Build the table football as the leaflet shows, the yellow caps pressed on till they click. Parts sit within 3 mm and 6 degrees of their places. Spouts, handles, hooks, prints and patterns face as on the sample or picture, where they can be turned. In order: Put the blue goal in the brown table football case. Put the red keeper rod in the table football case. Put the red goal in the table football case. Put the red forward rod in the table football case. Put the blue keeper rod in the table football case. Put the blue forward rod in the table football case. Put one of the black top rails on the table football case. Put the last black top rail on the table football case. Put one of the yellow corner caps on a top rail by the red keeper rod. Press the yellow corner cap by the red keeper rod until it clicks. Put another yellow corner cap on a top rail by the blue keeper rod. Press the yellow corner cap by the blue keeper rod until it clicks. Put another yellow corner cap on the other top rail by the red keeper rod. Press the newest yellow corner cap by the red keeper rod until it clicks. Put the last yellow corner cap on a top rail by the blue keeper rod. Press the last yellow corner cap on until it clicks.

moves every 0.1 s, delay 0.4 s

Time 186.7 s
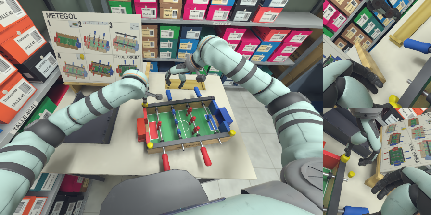C555 R515594348499600500409499541037t512515605i518564605m503564605e596573305 L483609340501600499499499400028t513480603i517440605m503440605e417584286 E488549

Lt500498500
hold
L500500498
L500499499t500501500
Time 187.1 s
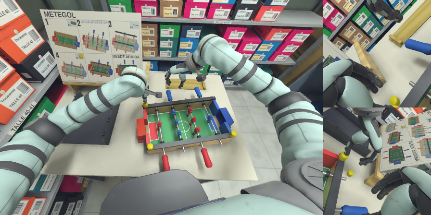C555 R515594347499600500409500541037t512515605i518564605m503564605e596573303 L483608339501600498498498400033t513484605i518439605m504439605e417583284 E488549

hold
L499502498501500500500t500501500
L498503496502500501500
L498500496
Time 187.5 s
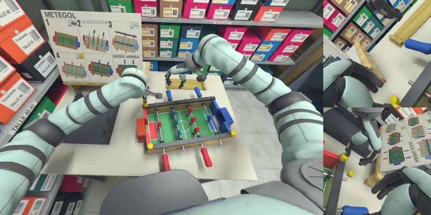C555 R515594347499600500409499541037t512515605i518564605m503564605e596573303 L483608339501600498499498400031t513482605i518439605m504439605e417583284 E488549

L498496497
L499496492t499503500
L499498485
L499502485
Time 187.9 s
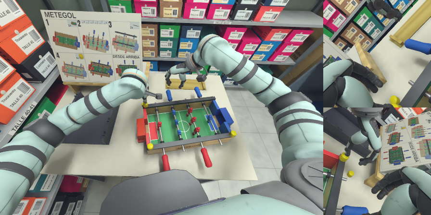C555 R515594347499600500409499541037t512515605i518564605m503564605e596573303 L483608339500600500499500400029t513480604i518439605m504439605e417584284 E488549

L499506490
L500509495t500499500
L500509499
L499506499
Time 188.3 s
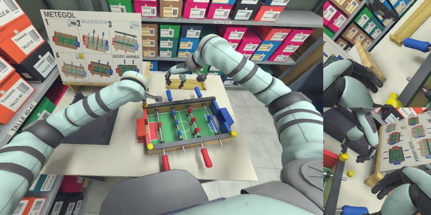C555 R515594347499600500409500541037t512515605i518564605m503564605e596573303 L482608335500600500499500400032t513483604i518439605m504439605e416584283 E488549

L499501499
hold
Lt500498500i500502500m500502500
Lt500496500i500505500m500505500
